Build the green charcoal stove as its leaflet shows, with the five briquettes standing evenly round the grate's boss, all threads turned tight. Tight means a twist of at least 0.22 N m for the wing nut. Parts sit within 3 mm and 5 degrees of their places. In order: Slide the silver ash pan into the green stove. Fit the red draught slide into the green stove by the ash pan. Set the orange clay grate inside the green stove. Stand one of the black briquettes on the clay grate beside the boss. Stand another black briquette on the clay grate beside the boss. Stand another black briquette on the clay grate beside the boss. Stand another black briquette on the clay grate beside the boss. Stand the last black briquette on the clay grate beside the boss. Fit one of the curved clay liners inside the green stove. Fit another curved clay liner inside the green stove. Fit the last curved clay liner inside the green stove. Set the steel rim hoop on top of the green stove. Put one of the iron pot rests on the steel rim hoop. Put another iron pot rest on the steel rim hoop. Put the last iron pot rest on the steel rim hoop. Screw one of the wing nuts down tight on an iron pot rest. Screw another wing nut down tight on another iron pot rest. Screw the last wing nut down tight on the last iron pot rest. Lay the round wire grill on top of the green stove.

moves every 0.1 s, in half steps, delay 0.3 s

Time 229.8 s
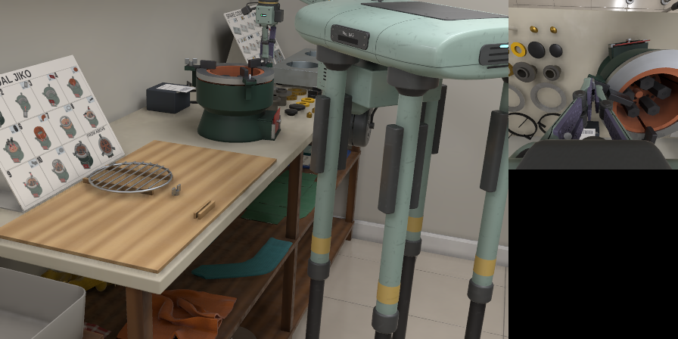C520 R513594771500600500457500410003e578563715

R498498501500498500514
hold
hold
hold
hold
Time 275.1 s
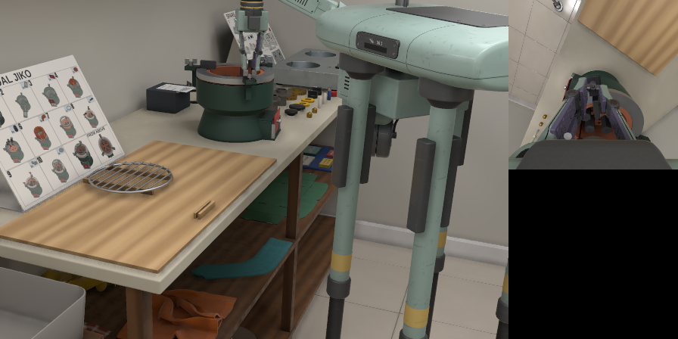C520 R501591711500600500412500452020e580571701

R500500500500394500500e500500500
R500508500500436500500
R500514500500478500500
R500510500e503500501
hold
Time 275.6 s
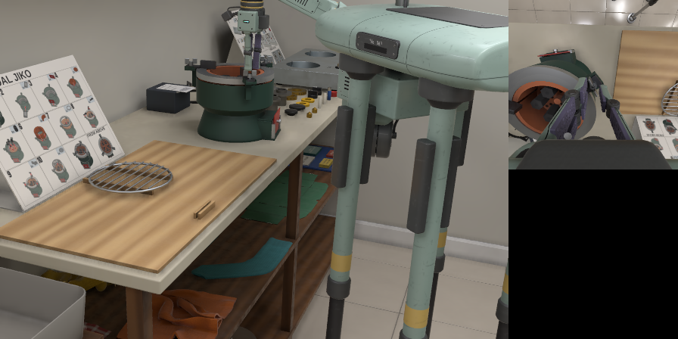C520 R501591711500600500475500403020e580572701

hold
hold
R500500500500500500494
R500500500
hold
hold
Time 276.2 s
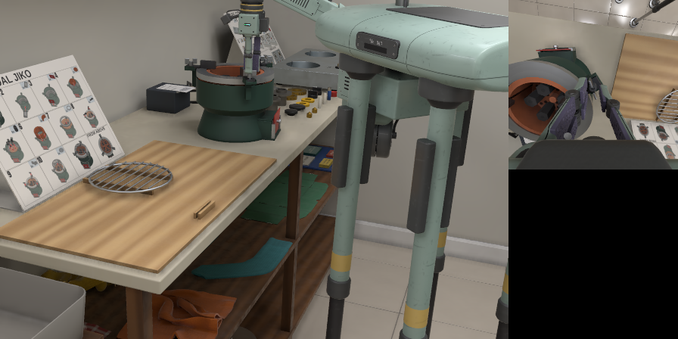C520 R501593711500600500476500403019e581572701

hold
R500502500
R500504500
R500504500
hold
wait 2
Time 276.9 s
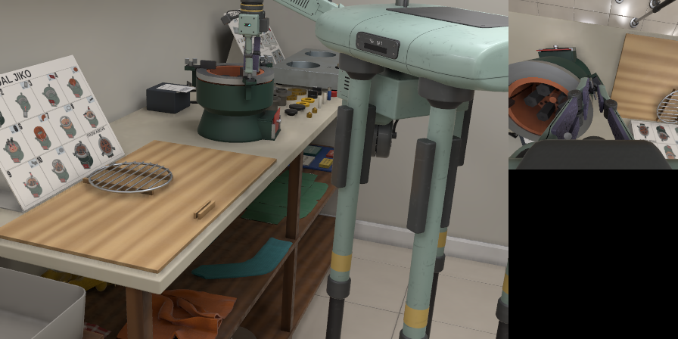C520 R501593711500600500476500403014e581572701

R500500500500548500486e506484491
R500500500500596500500e512468482
R499500498500610500500e513462477
R499500498500612500500
R500500500500614500500e507480488
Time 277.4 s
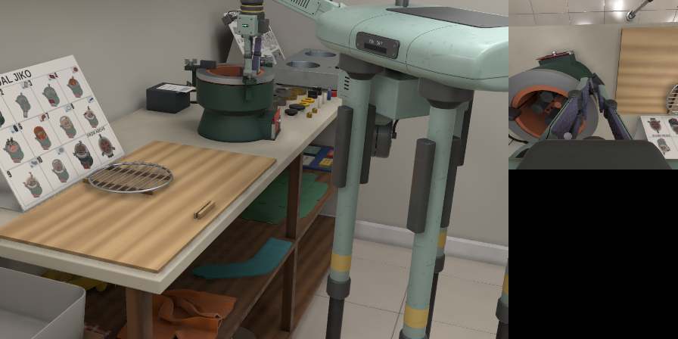C520 R501593712500600500444500417010e582569699

R500500500500612500500
R500500500500612500500e501494497
R500500500500612500500e496510505
R500500500500612500500
R500500500500612500500e499498498
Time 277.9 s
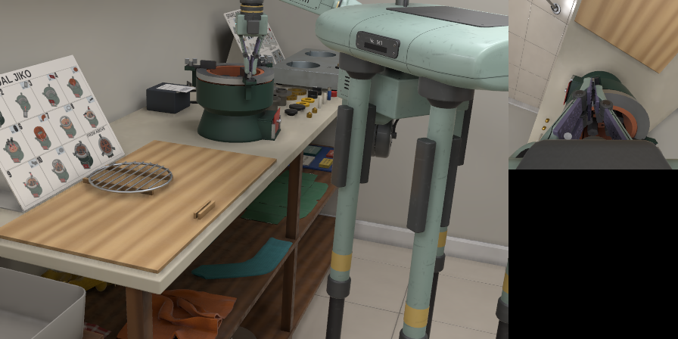C520 R501594711500600500400500509003e584564696

R500500500500612500500e497508507
R500498500500612500500e498500501
R500498500500614500500e500500500
R500500500500610500500e499498498
R500500500500610500500e499496498
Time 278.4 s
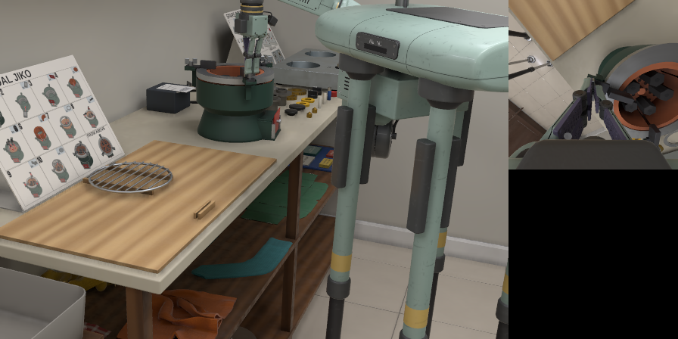C520 R501594711500600500460500592003e584564696

R500500500500612500500e498504504
R500500500500614500500e500498500
R500498500500614500500e499498498
R500498500500614500500e498506504
R500498500500610500500
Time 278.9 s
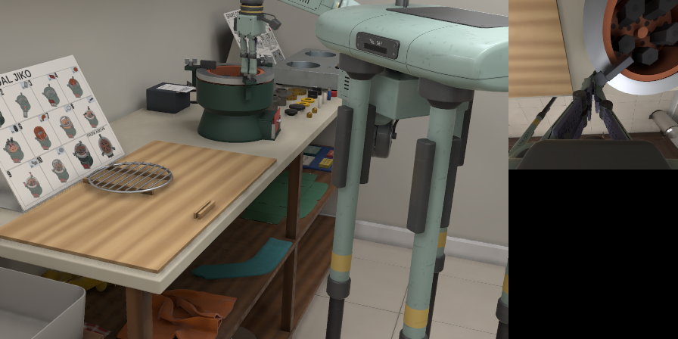C520 R501594711500600500560500580003e584564696

R500500500500612500500e499496498
R500500500500612500500e496508505
R500500500500612500500e498500501
R500500500500614500500e498500501
R500500500500616500500
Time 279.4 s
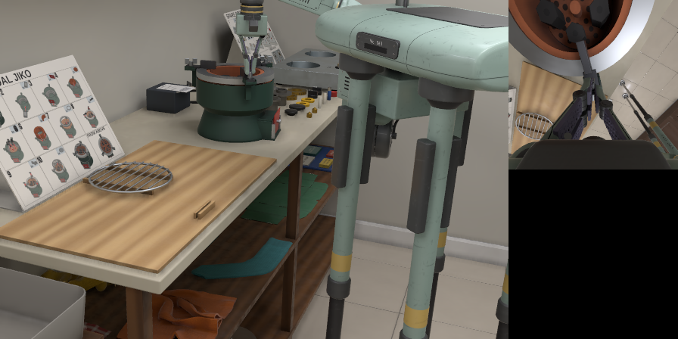C520 R501594711500600500599500487003e584565697

R500500500500614500500e499494496
R500500500500612500500
R500500500500602500500
R500500500500564500500
R500498500500524500500
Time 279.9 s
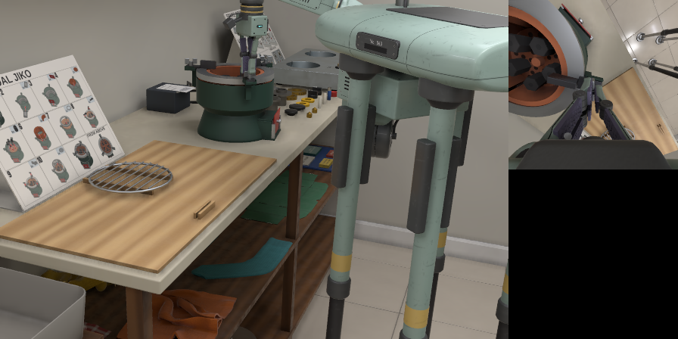C520 R501594711500600500526500403003e584563695

hold
hold
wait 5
R500496500500500500514
hold
hold
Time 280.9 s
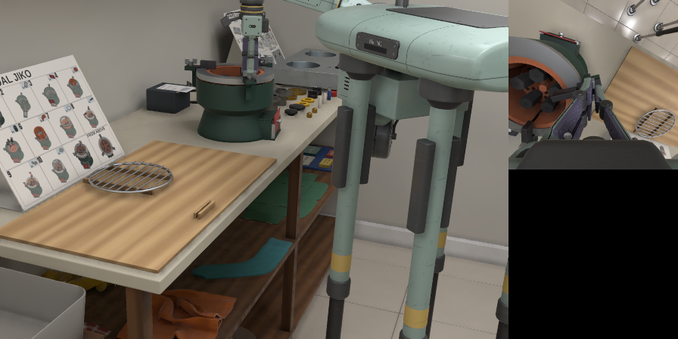C520 R501594711500600500507500400003e585560693

hold
hold
hold
R500496500
R500486500
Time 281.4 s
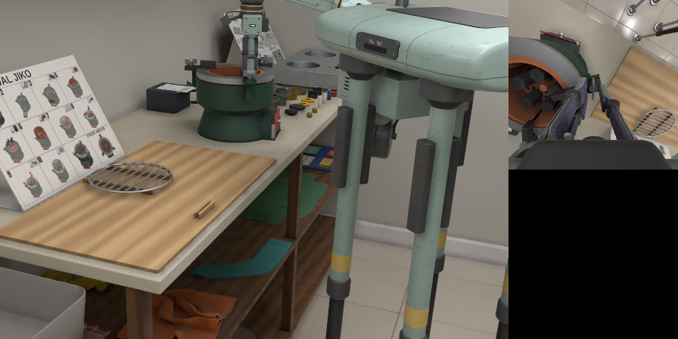C520 R501593711500600500507500400020e585560693

R499484498500474500500
R499490498500428500500
R500498500500398500500
R501502502500390500500
R500502500500388500500e487536523
R500500500500388500500
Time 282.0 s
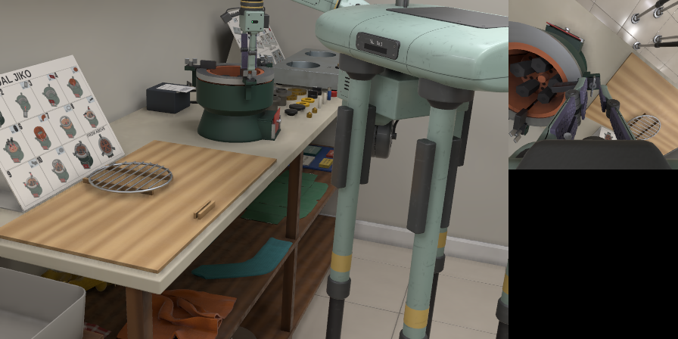C520 R501591711500600500550500414020e583565697

R500500500502388499500e490516510
R500502500502386499500e497502502
R500500500500386500500e499496498
R500498500500388500500e499498498
R500500500500388500500e500500500
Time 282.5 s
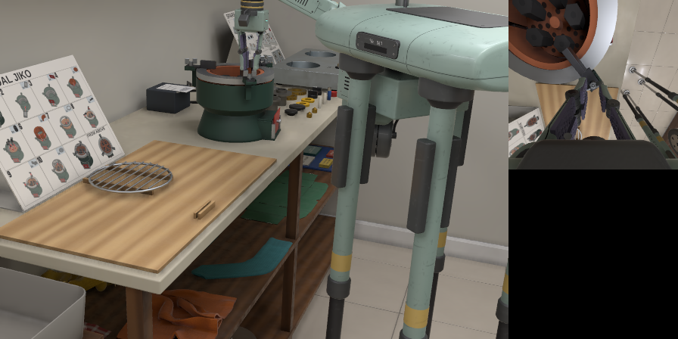C520 R501591711500600500600500491020e580571701

R500500500500388500500e500498500
R500500500500388500500e500498500
R500500500500388500500e500500500
R500500500500388500500e498500501
R500500500500388500500e497498499
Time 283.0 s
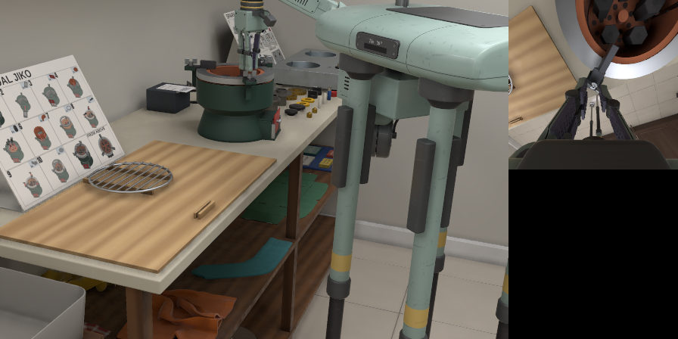C520 R501591711500600500546500589020e580571701

R500500500500390500500e499498498
R500500500500386500500e500500500
R500500500500386500500e500500500
R500500500500388500500e500500500
R500500500500388500500e500500500
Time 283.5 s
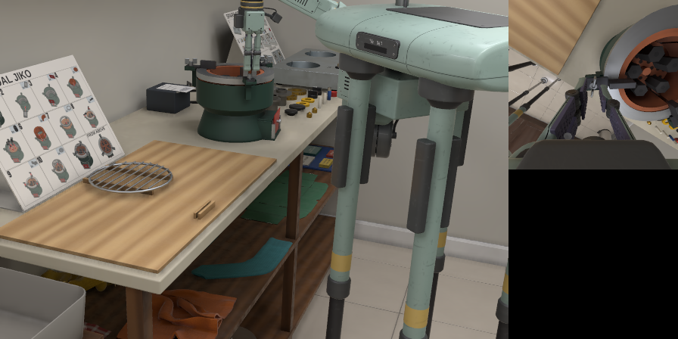C520 R501591711500600500454500589020e580571701

R500500500500388500500e500500500
R500500500500386500500e500500500
R500500500500388500500e502500499
R500500500500388500500e502500499
R500500500500388500500e502500499
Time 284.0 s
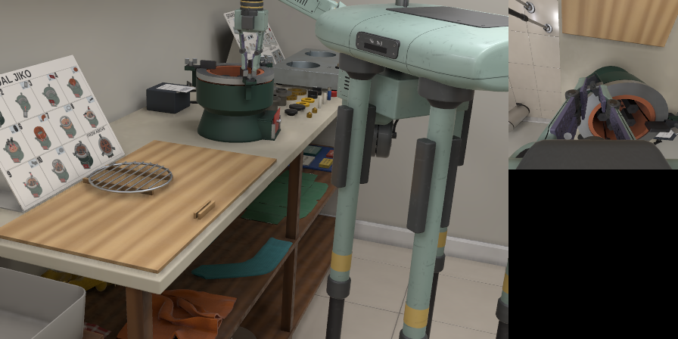C520 R501591711500600500400500503020e580571701

R500500500500386500500e500500500
R500500500500388500500e500500500
R500504500500414500500e503502501
R500510500500458500500
R500510500
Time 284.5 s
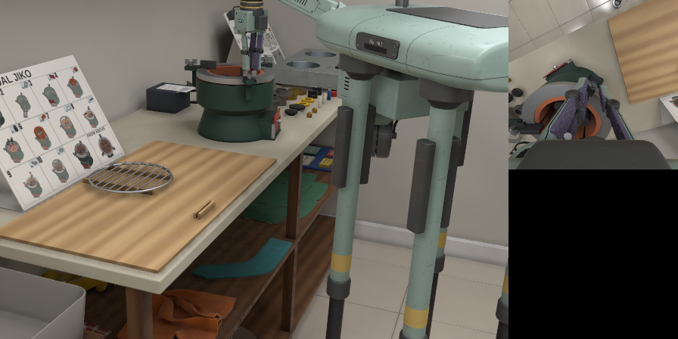C520 R501591711500600500449500414020e580571701

hold
R500502500
hold
hold
hold
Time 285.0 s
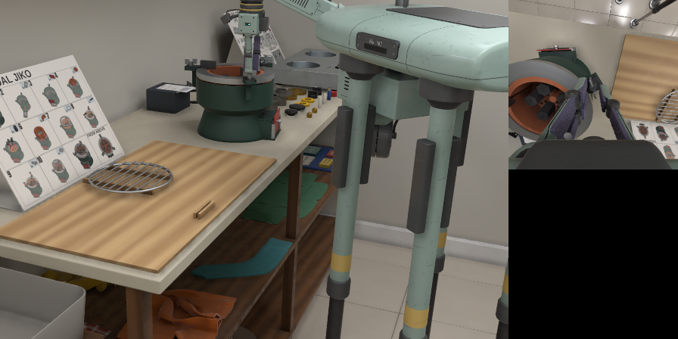C520 R501593711500600500476500403020e580572701

hold
hold
hold
R500502500500500500494
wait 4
R500504500
R500506500
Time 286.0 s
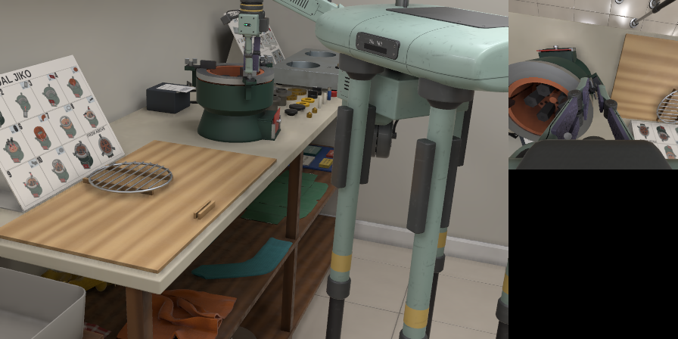C520 R501593711500600500476500403014e580572701

hold
hold
hold
R500500500500548500486e512482489
R500500500500594500500e515466480
R499500498500612500500e516462477
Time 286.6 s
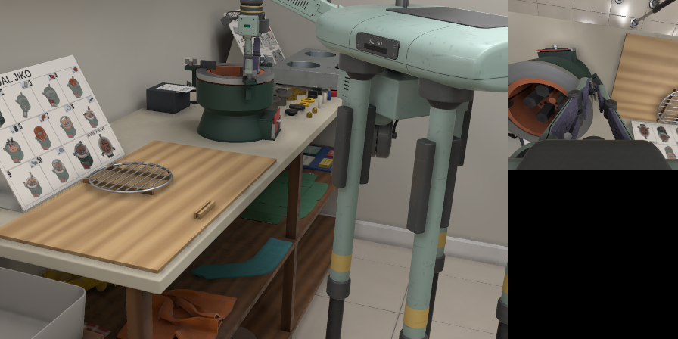C520 R501594711500600500476500403014e581573702

R499498498501612502500
R500498500500612500500e507482488
R500498500500614500500
R500498500500612500500e502494496
R500498500500612500500e499508506
